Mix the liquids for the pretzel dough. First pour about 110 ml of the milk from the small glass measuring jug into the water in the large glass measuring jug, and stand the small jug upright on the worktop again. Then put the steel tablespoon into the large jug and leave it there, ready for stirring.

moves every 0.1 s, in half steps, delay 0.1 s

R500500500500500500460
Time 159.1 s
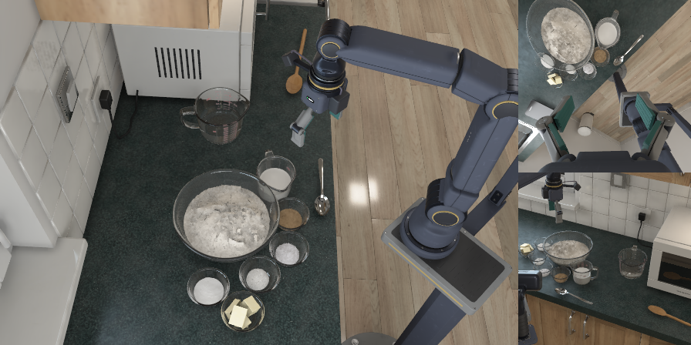C554 R536704424500600500573500568096e608658406

R499506502498502501460
R500514506496504499460
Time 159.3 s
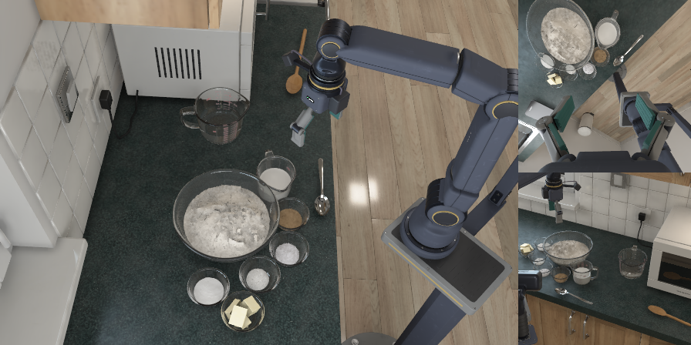C554 R536704424500600500573500568096e608658406

R498530513493506496500
R496548522488510495500
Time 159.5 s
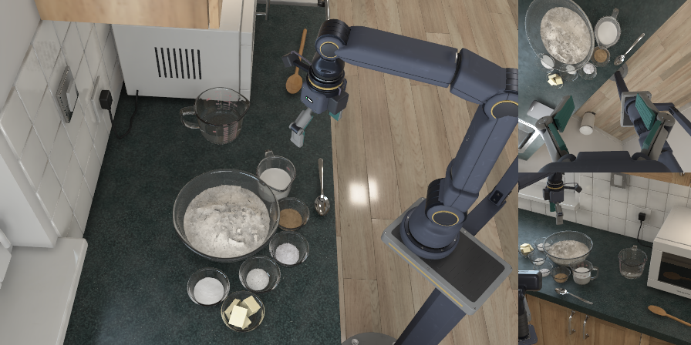C554 R536707425500600498575501567096e608658406

R494566529484514494460
R492580536481518493460
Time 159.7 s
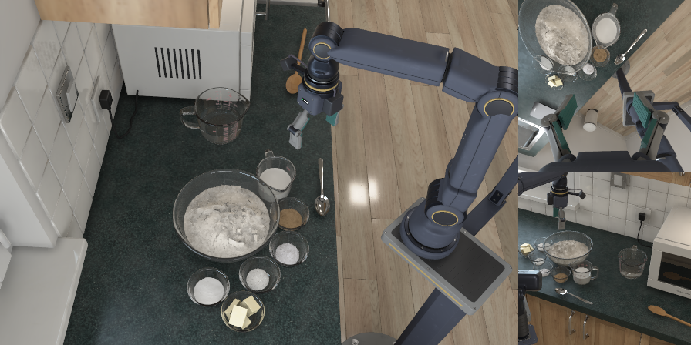C554 R536713428502600492578503563086e606658407

R491586540479520492460
R493586540479520492467
